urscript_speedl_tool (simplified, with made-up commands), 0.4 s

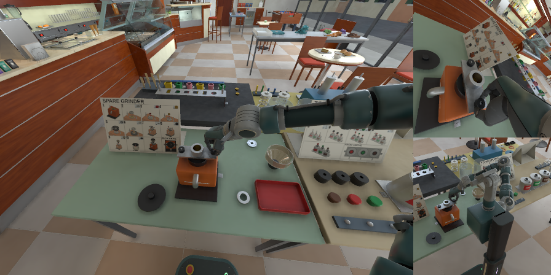R 28 435 346, 1 100 -1, -72 2 69, 10, tips 16 30 124, 15 65 125, 6 45 62, -10 43 56, -22 42 50. Base. Head 6 46. Camera 635, 0 72 69, 100 0 0

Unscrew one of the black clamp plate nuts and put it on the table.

speedl(in_tool([0.001, 0.003, -0.003, -0.01, -0.01, -1.18]), a=5)
rq_move(255)
set_thumb([-0.003, -0.002, 0.000])
set_index([0.000, 0.000, 0.000])
set_middle([0.000, 0.000, 0.000])
set_ring([0.000, 0.000, 0.000])
set_little([0.000, 0.000, 0.000])
set_base([0.000, 0.000, 0.000])
set_head([0.00, 0.00])
